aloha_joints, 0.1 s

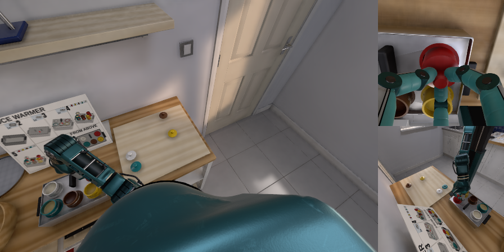R joints -32 32 93 18 -91 156, 481 293 972, -2 -3 -100, -46 -89 4, 11, tips 0 -15 151, 12 7 152, -11 7 152. Torso joints 722. Base. Camera 95 -32 1606, 52 -26 -82, -45 -89 0
[-0.566, 0.552, 1.631, 0.321, -1.596, 2.718, 0.08, 0.000, -0.015, 0.151, 0.012, 0.007, 0.152, -0.011, 0.007, 0.152, 0.722, 0.000, 0.000, 0.000]

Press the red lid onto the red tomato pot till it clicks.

[-0.565, 0.561, 1.645, 0.322, -1.618, 2.726, 0.14, 0.000, 0.009, 0.136, -0.020, -0.011, 0.126, 0.020, -0.012, 0.126, 0.722, 0.000, 0.000, 0.001]
